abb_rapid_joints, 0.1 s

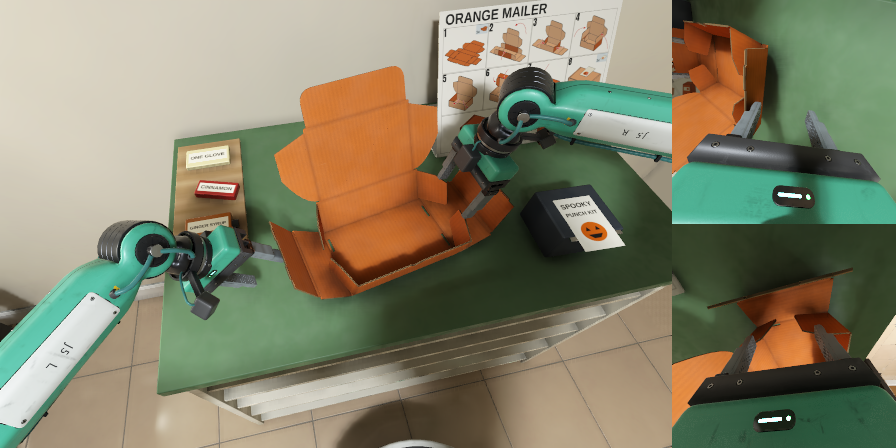R joints 75 50 -82 98 -94 77 -41, 615 -247 87, 5 20 -98, -100 5 -4, 87. L joints 60 46 -70 96 -81 61 -140, 603 141 71, 2 -64 -77, -2 77 -64, 66. Torso joints 660. Base. Camera 300 123 612, 52 -20 -83, -37 -93 -1
T_ROB_R: MoveAbsJ [74.6,50.4,-81.6,97.7,-94.4,76.9,-41.1], vmax, fine, tool0;
T_ROB_R: g_MoveTo 86.9;
T_ROB_L: MoveAbsJ [60.1,46.5,-69.8,96.0,-81.0,61.4,-140.4], vmax, fine, tool0;
T_ROB_L: g_MoveTo 66.2;
Set_torso [660.0];
Set_base [0.0,0.0,0.0];

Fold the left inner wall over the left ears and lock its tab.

T_ROB_R: MoveAbsJ [74.1,50.5,-81.9,98.1,-95.0,76.3,-40.6], vmax, fine, tool0;
T_ROB_R: g_MoveTo 76.9;
T_ROB_L: MoveAbsJ [60.1,46.4,-69.8,95.9,-80.9,61.5,-140.4], vmax, fine, tool0;
